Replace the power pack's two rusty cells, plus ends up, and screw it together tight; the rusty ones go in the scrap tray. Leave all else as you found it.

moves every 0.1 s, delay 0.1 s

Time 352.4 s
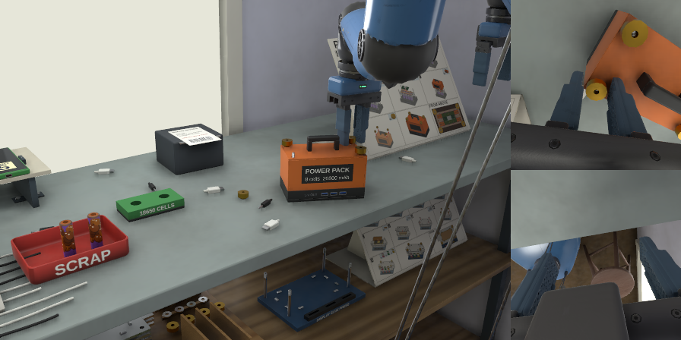C521 R635561546500600500579500561094e631527470 L548583500500600500423500436030e546524420

L500499500500442500500
L500499500500442500500
L500500500500442501500
L500500499500442501500
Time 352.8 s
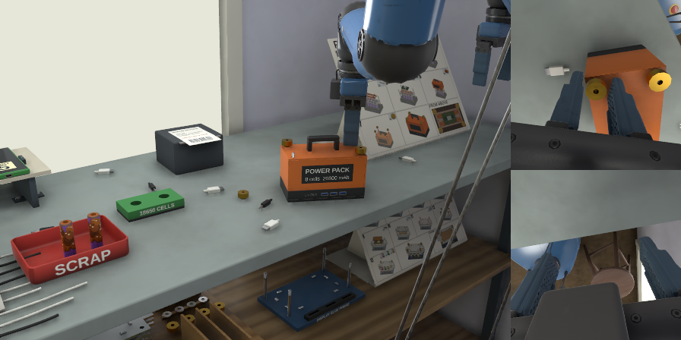C521 R635561546500600500579500561094e631527470 L548583500500600499502499400030e546524420

L500500499501442500500
L500500500501442500500
L500499500500442500500
L500499500500446500500
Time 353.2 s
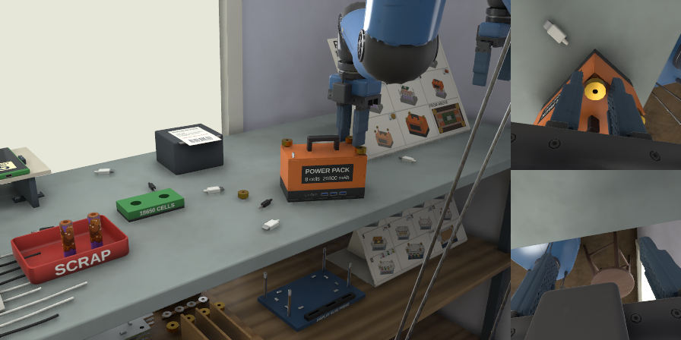C521 R635561546500600500579500561094e631527470 L548583500500600500579500439030e546524420

L500500500500466500500
hold
hold
hold
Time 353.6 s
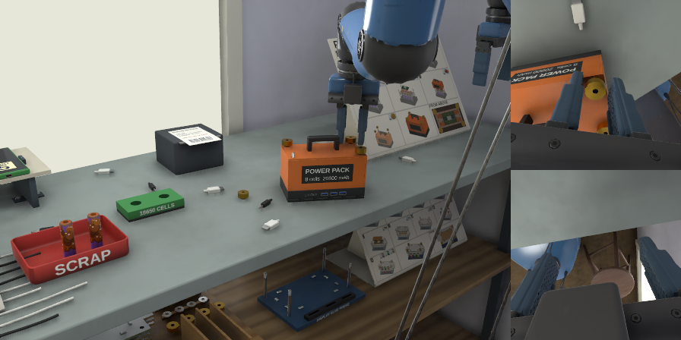C521 R635561546500600500579500561094e631527470 L548583500500600500597500476030e546524420

L500500500500500501482
hold
hold
hold
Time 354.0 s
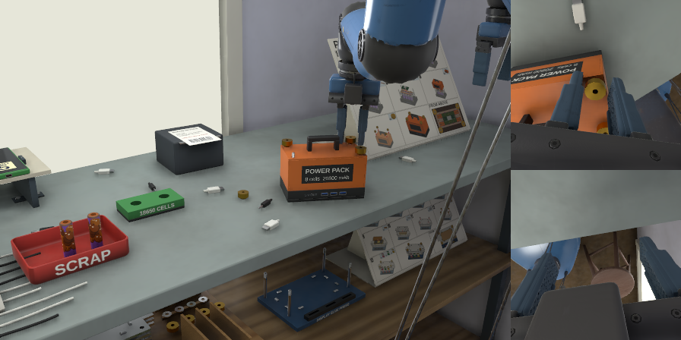C521 R635561546500600500579500561094e631527470 L548583500499600500597501476029e546524420

hold
hold
L500499500500514499500
L500499500500537499500
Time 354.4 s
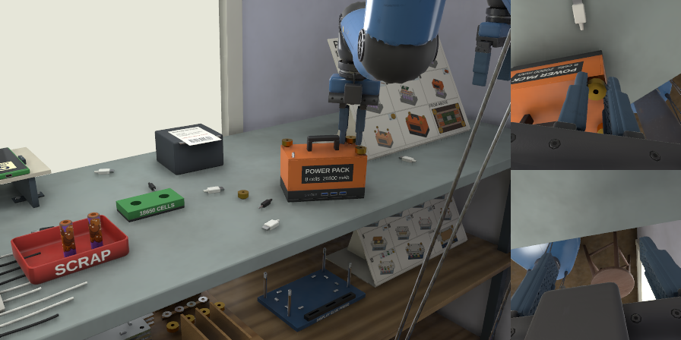C521 R635561546500600500579500561094e631527470 L548583500500600500594500467021e546524420

L500499500500553500500
L500499500500558500500
L500499500500558500500
L500499500500558500500
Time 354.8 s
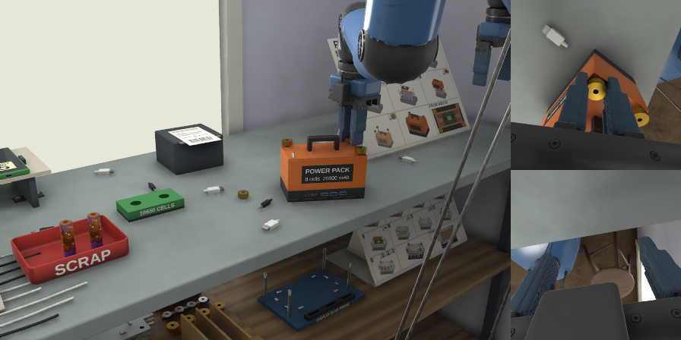C521 R635561546500600500579500561094e631527470 L548583500500600500538500407021e546524420

L500499500499558500500
L500499500499558500500
L500499500499558499500
L500499500499558499500
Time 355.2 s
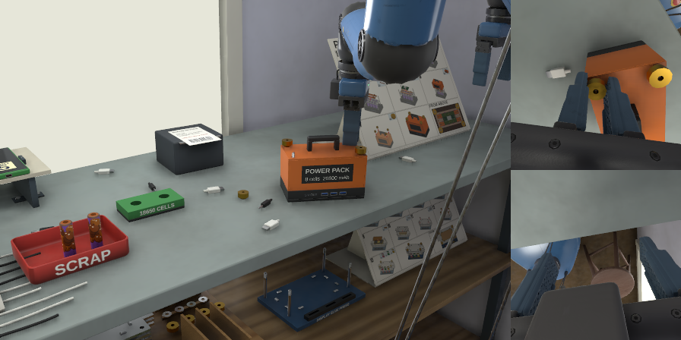C521 R635561546500600500579500561094e631527470 L548583500500600500451500413021e546524420

L500499500500558500500
L500499500500558500500
L500499500500559500500
L500499500500559500500
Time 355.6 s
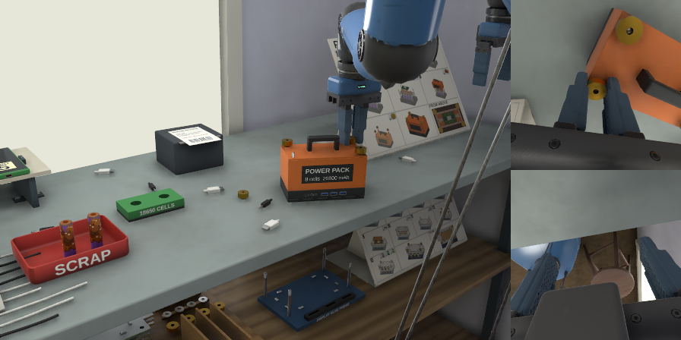C521 R635561546500600500579500561094e631527470 L548583500500600500401500484021e546524420

L500499500500558500500
L500499500500558500500
L500499500500558500500
L500499500499558500500
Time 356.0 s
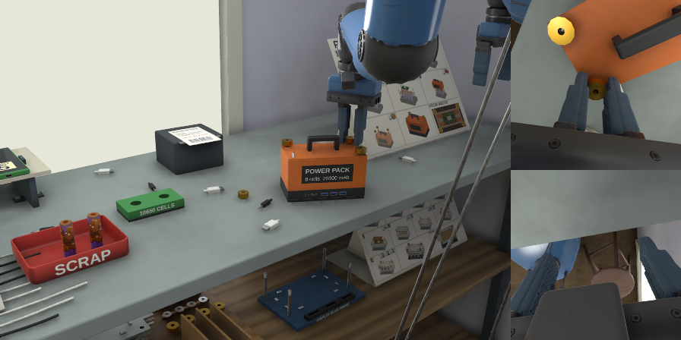C521 R635561546500600500579500561094e631527470 L548583500500600500425500567021e546524420

L500499500499558500500
L500499500500558500500
L500499500500558499500
L500499500500559499500
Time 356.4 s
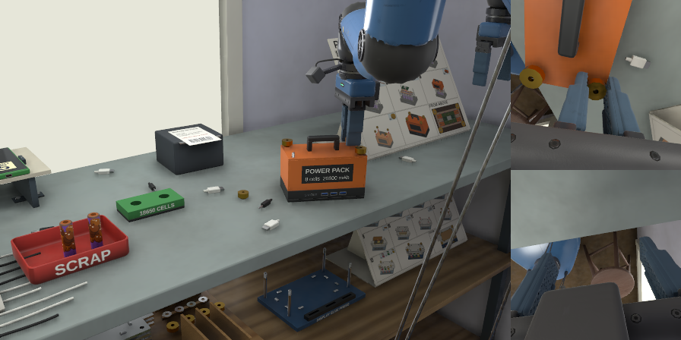C521 R635561546500600500579500561094e631527470 L548583500500600500505500600021e546524420

L500499500500558500500
L500499500500558500500
L500499500500558500500
L500499500500559500500
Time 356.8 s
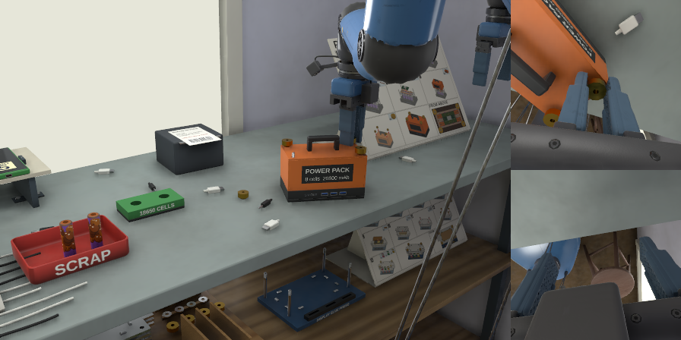C521 R635561546500600500579500561094e631527470 L548583500500600500581500558021e546524420

L500499500500545500500
L500499500500521500500
hold
hold
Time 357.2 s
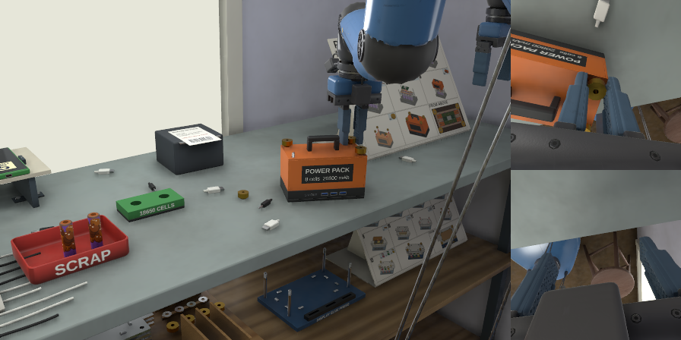C521 R635561546500600500579500561094e631527470 L548583500500600500598500521021e546524420

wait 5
L500498500500500500510
hold
hold
hold
L500500499500487500500
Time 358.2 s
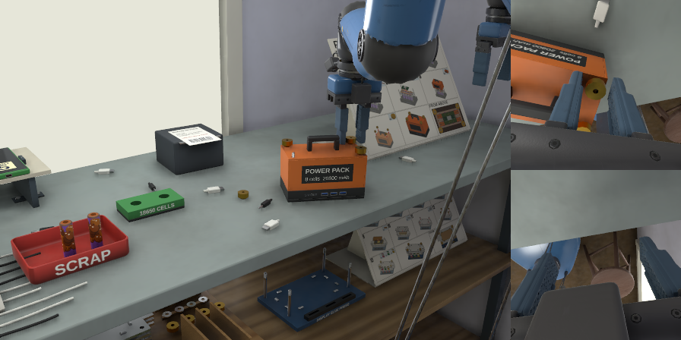C521 R635561546500600500579500561094e631527470 L548582500500600500598500521031e546524420

L500500499500464500500
L500500500500449500500
L500500500500445500500
L500499500500444500500
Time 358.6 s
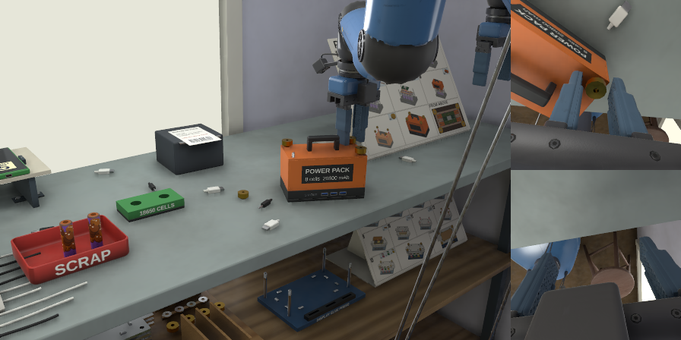C521 R635561546500600500579500561094e631527470 L548582500500600500571500571031e546524420

L500499499500443500500
L500499500500443500500
L501500500500444500500
L500500500500444500500
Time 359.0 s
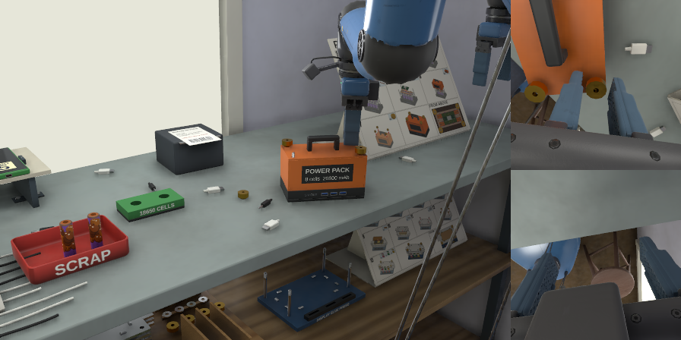C521 R635561546500600500579500561094e631527470 L548582500500600500491500600031e546524420

L500499500500444500500
L500499500500444500500
L500499500500444500500
L500499499500444500500
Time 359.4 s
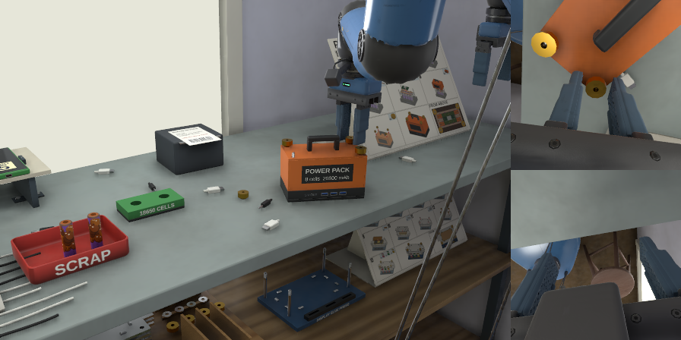C521 R635561546500600500579500561094e631527470 L548582500500600500419500558031e546524420

L500499500500444500500
L500500500500444500500
L500500500500444500500
L500500500500456500500
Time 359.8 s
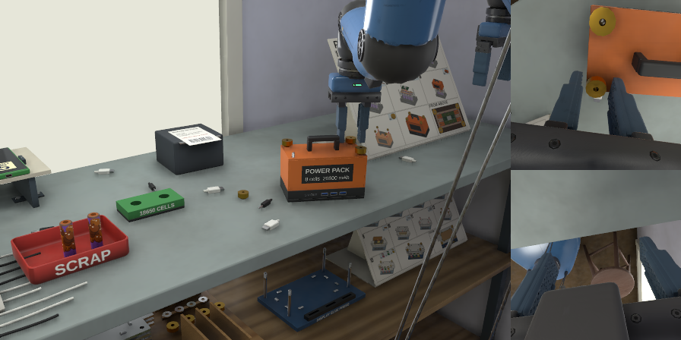C521 R635561546500600500579500561094e631527470 L548582500500600500403500476031e546524420

L500499500500479500500
hold
hold
hold
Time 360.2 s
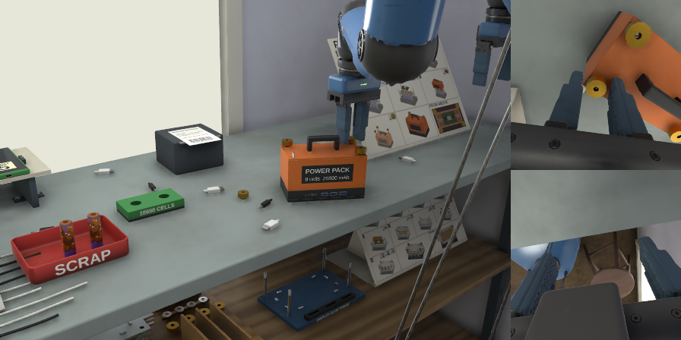C521 R635561546500600500579500561094e631527470 L548582500500600500414500449031e546524420

hold
hold
L500501499
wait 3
L500500500500500500481
hold
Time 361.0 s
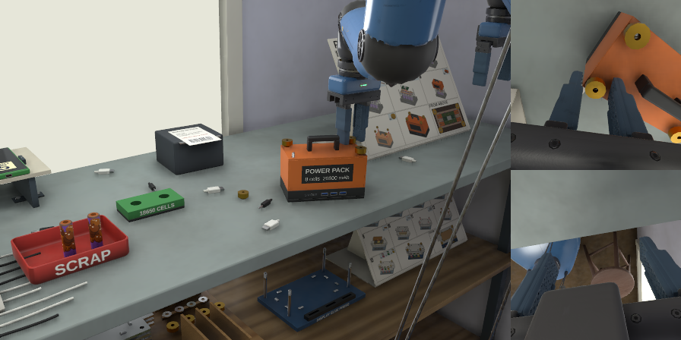C521 R635561546500600500579500561094e631527470 L548582500500600500414500449031e546524420

hold
hold
L500499500
hold
L500499500500513500500
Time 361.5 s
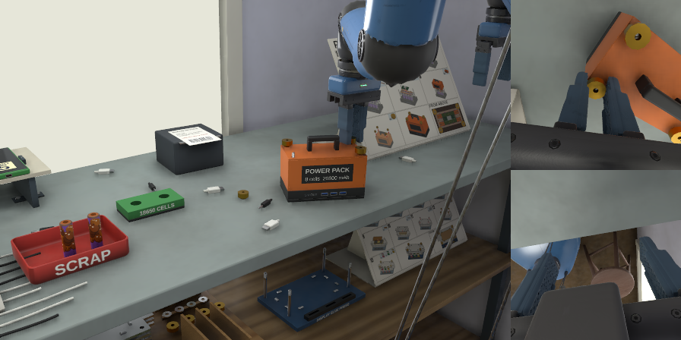C521 R635561546500600500579500561094e631527470 L548582500500600500414500449020e546524420

L500500500500536500500
L500500500500551500500
L500501500500556500500
L500501500500556500500
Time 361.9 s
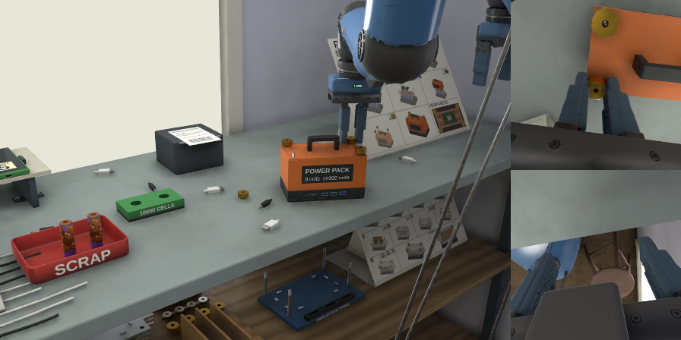C521 R635561546500600500579500561094e631527470 L548582500500600500401500515020e546524420

L500502500500556500500
L501502500500556500500
L501502500499557500500
L501502500499557500500
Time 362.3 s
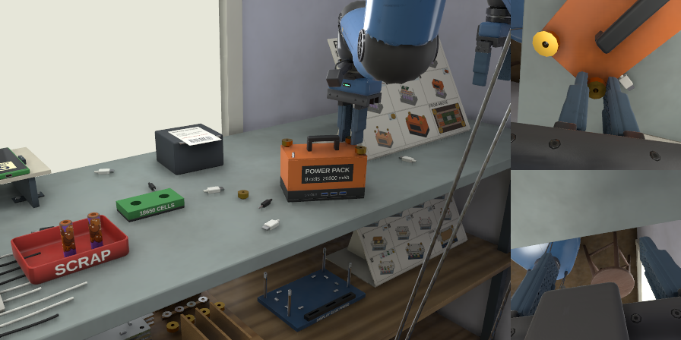C521 R635561546500600500579500561094e631527470 L548582500499600500448500585020e546524420

L501502500500556499500
L501502500500556499500
L501502499500557500500
L500502499500557500500
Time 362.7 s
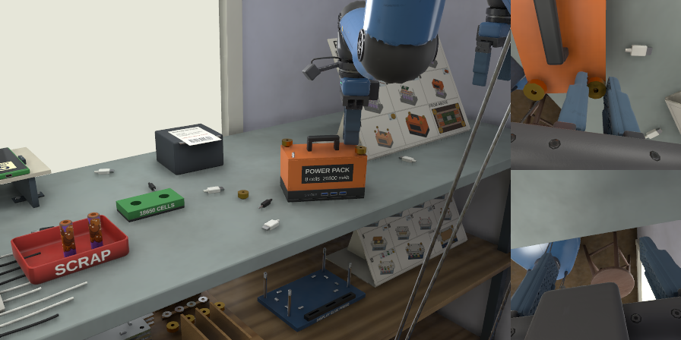C521 R635561546500600500579500561094e631527470 L548582500500600500530500595021e546524420

L500502500499557500500
L500501500499557500500
L500501500500557500500
L500501500500545499500
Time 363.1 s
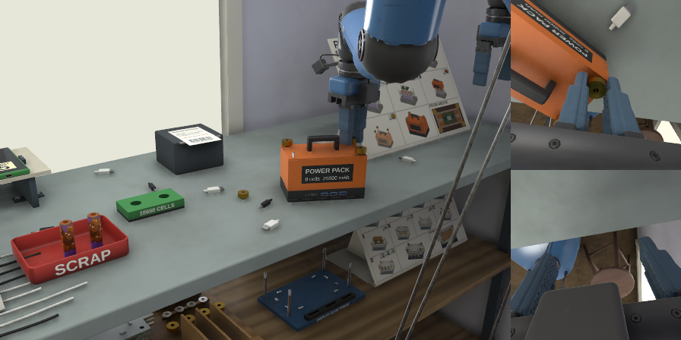C521 R635561546500600500579500561094e631527470 L548583500499600500592501539021e546524420

L500501500500522500500
L500500500500506500500
hold
hold
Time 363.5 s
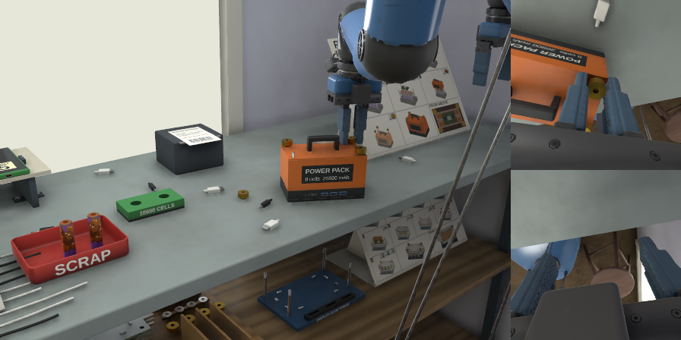C521 R635561546500600500579500561094e631527470 L548583500500600500598500520021e546524420

L500500499500500500513
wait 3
L500500500
hold
L500493500
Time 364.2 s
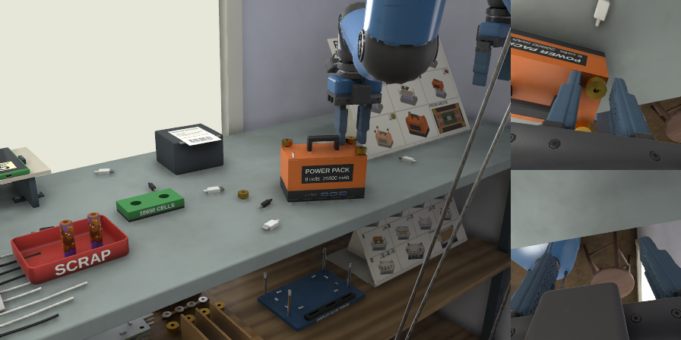C521 R635561546500600500579500561094e631527470 L548583500500600500598500520034e546524420

L500482500
L499478500500498500500
L498480499500493500500
L492485497500482500500
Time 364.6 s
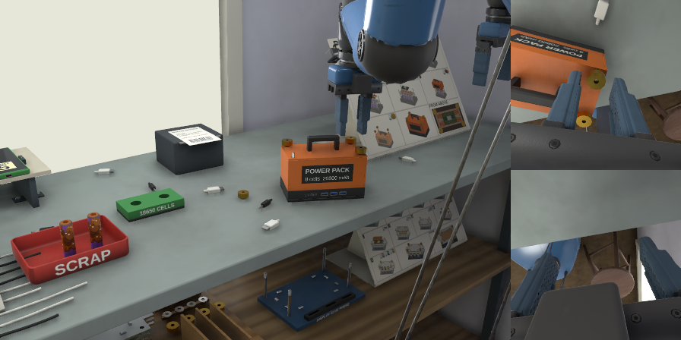C521 R635561546500600500579500561094e631527470 L548575500500600500597500523034e546524420

L484493495500467500500
L479498494500456500500
L477500493500451500500
L476500492500450500500
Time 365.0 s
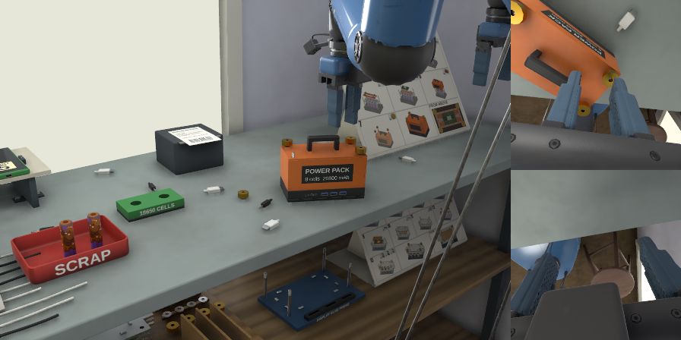C521 R635561546500600500579500561094e631527470 L540572497500600500571500570034e544525418

L476500492500449500500
L477500492500449501500
L477500492500449501500
L476500492500449500500
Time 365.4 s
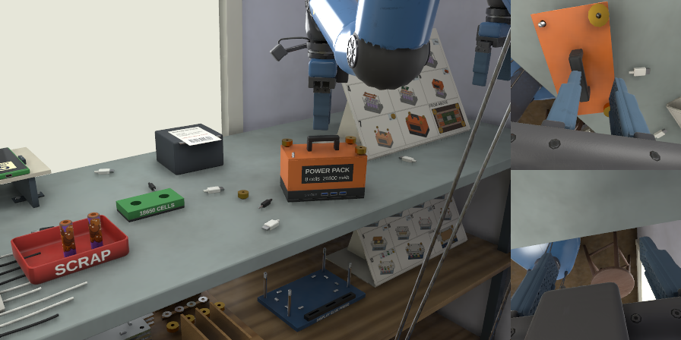C521 R635561546500600500579500561094e631527470 L530573494500600500501500600034e541525415

L476500493500449500500
L476500493500449500500
L476499492500449500500
L477499492499449500500
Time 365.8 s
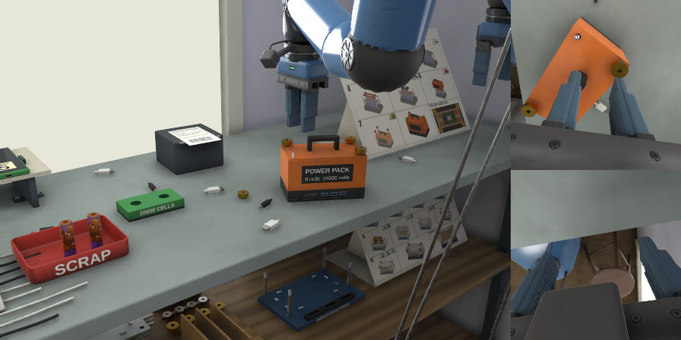C521 R635561546500600500579500561094e631527470 L519573490500600500429500571034e539526413

L477500492499449501500
L476500493500449501500
L476500493500449500500
L477506492500449500500
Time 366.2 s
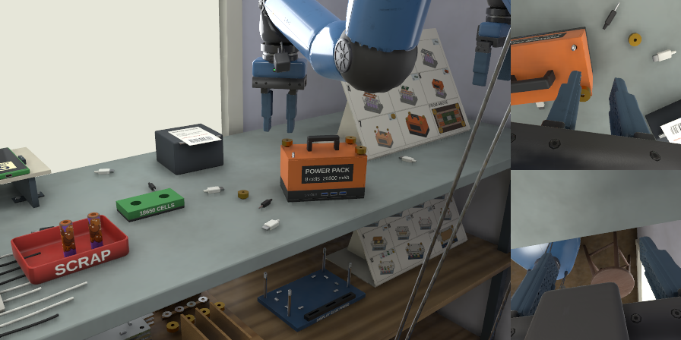C521 R635561546500600500579500561094e631527470 L508573487500600500400500499034e537525413

L477516492500450501500
L477528493500452501500
L479537494500455500500
L484537495500465500500
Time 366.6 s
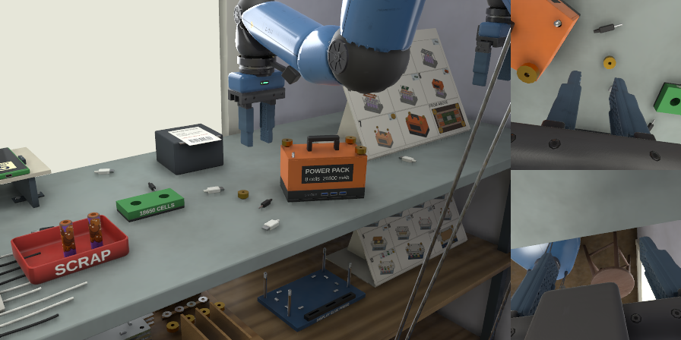C521 R635561546500600500579500561094e631527470 L498582483500600500428500431034e534525413

L491530497500479501500
L496520498500491501500
L497511498501497500500
L498505498
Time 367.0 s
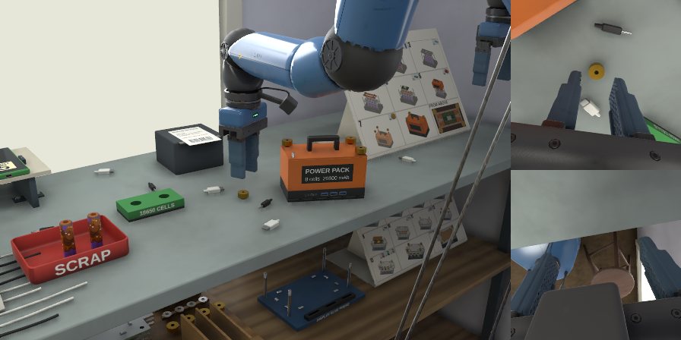C521 R635561546500600500579500561094e631527470 L494594482500600499450499413034e533525413

hold
hold
hold
L501507501500501501500
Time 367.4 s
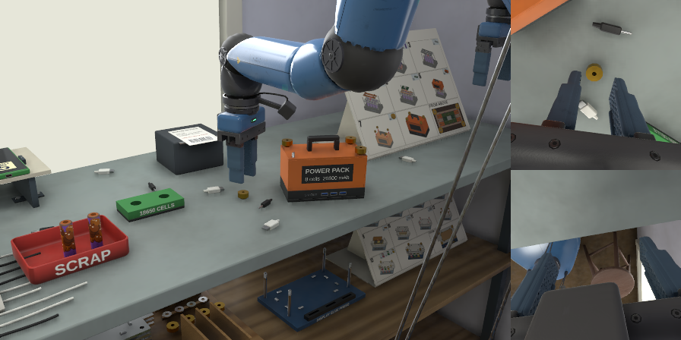C521 R635561546500600500579500561094e631527470 L494595481500600500451500413034e533525413

L502515502
L501518501
L499517500
L499513500
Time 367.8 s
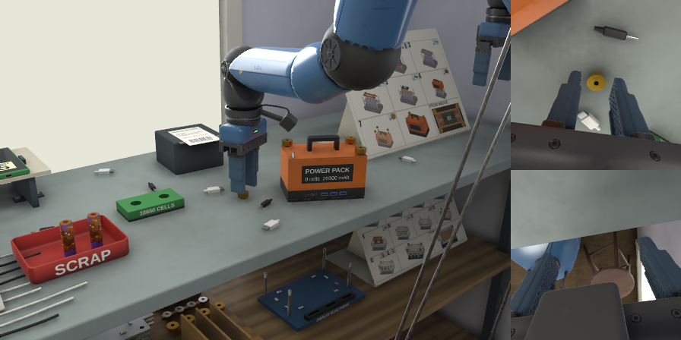C521 R635561546500600500579500561094e631527470 L494602482499600500450500413034e533525414

L499509500500500500500
L500505500
hold
hold
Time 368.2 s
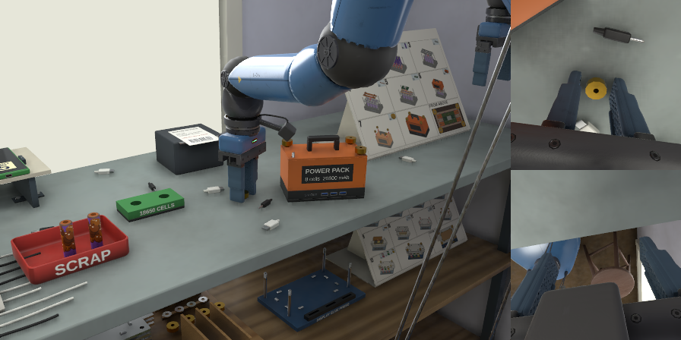C521 R635561546500600500579500561094e631527470 L494605482499600500450500413034e532524415

L500500499
hold
hold
L500499500500500500478
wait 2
L500500500
hold
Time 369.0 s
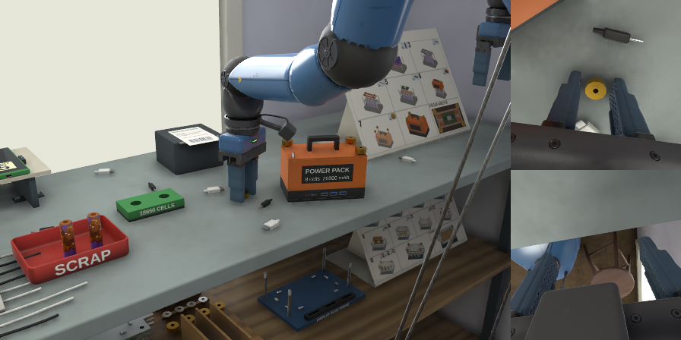C521 R635561546500600500579500561094e631527470 L494605482499600500450500413021e532524415

hold
L501494500500497500500
L503484500500492500500
L508473499500481500500
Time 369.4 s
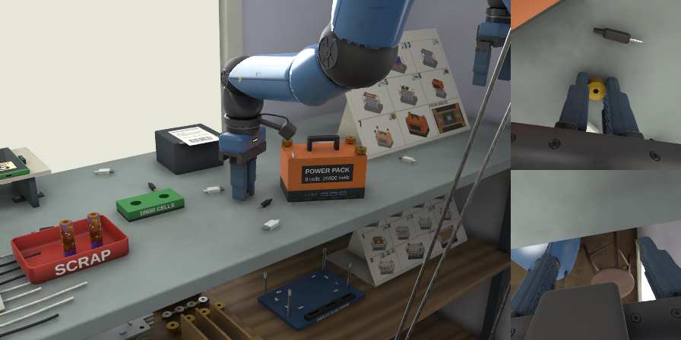C521 R635561546500600500579500561094e631527470 L494603482499600500453500412020e533525414

L513465498500465500500
L518461498500454500500
L520459498500449500500
L520463498500448500500
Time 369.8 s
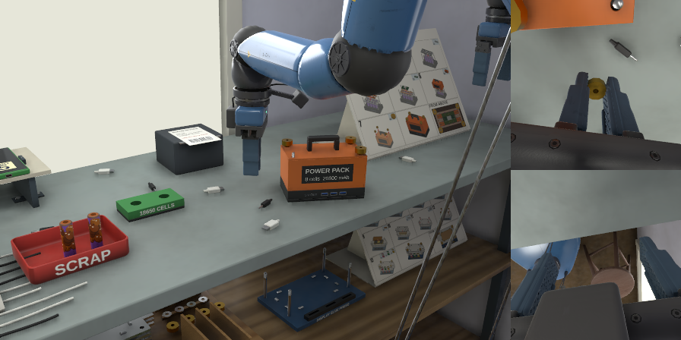C521 R635561546500600500579500561094e631527470 L501587481499600500508500400020e537526409

L519468498500448500500
L519476498500448499500
L519483498500447499500
L519488498500448500500
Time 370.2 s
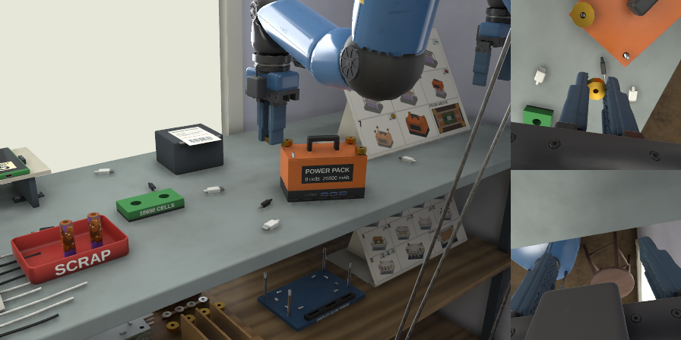C521 R635561546500600500579500561094e631527470 L509574481500600500577500437020e539527407

L519490498500450500500
L515495498500458500500
L510504498500473500500
L505509499500486500500
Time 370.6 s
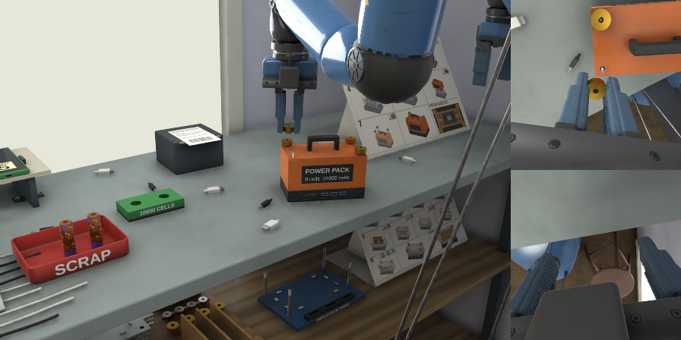C521 R635561546500600500579500561094e631527470 L516571480499600500600501499020e541527405

L503508500
L502505501500499500500
hold
L500500500
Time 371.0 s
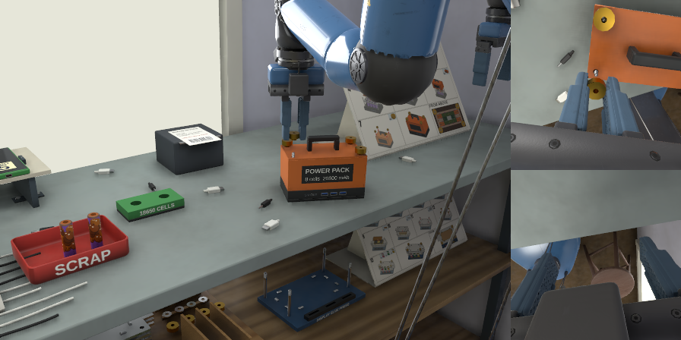C521 R635561546500600500579500561094e631527470 L518574480500600499600500507020e541527405

hold
hold
L499506498
L499511497
L500513498501499499500
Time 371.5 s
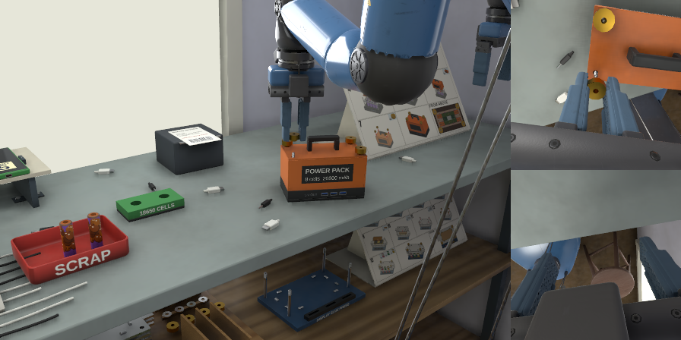C521 R635561546500600500579500561094e631527470 L518576479500600499600500507020e542527404

L501512500
L501510501
L501508500
L501507500
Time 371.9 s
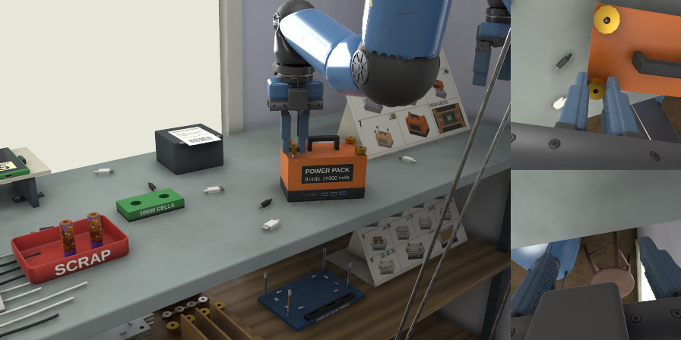C521 R635561546500600500579500561094e631527470 L518580479500600500600500508020e542527403

hold
hold
L501505500
L500502500
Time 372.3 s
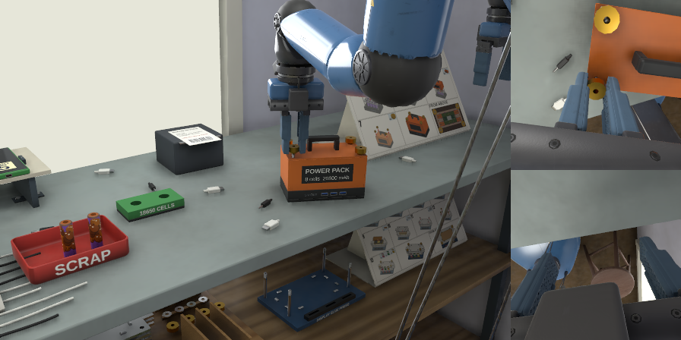C521 R635561546500600500579500561094e631527470 L518580479500600501600500508020e542527403

L500502501
L499502501
hold
L499502500
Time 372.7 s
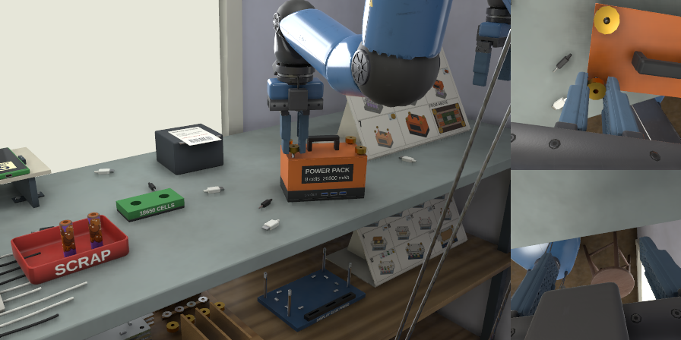C521 R635561546500600500579500561094e631527470 L518580479501600500600499508020e542528404

L499502499
L500502499
L501502498
hold
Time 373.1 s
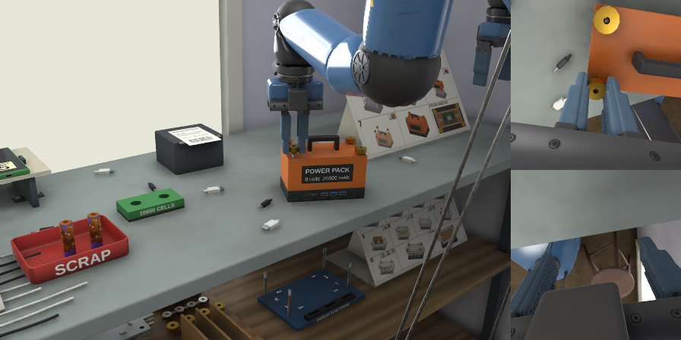C521 R635561546500600500579500561094e631527470 L518580479500600501600500508020e542528403

L502502499
hold
L502502500
L502502501
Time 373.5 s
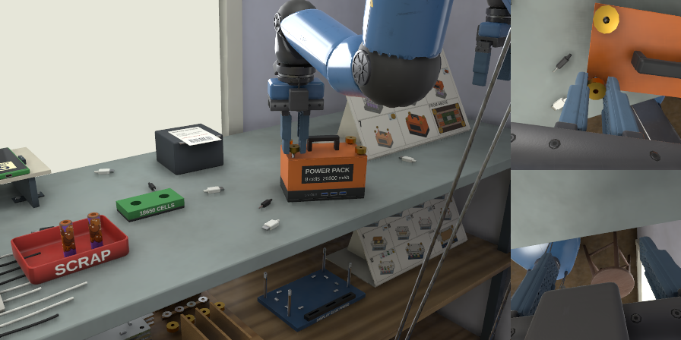C521 R635561546500600500579500561094e631527470 L518580479500600501600500508020e542528403

L501502501
L500502502
hold
L499502501
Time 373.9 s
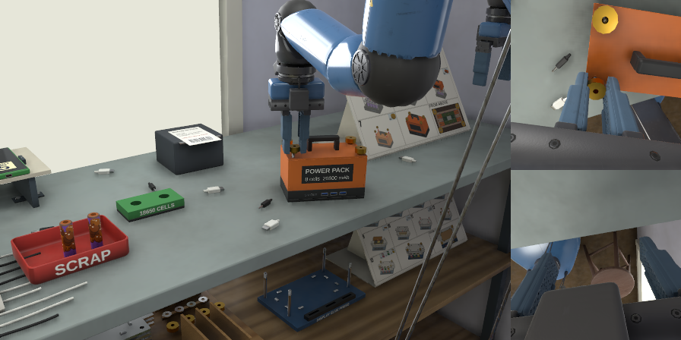C521 R635561546500600500579500561094e631527470 L518580480500600500600500508020e542527404

L498502500
hold
L500502499
L501504499
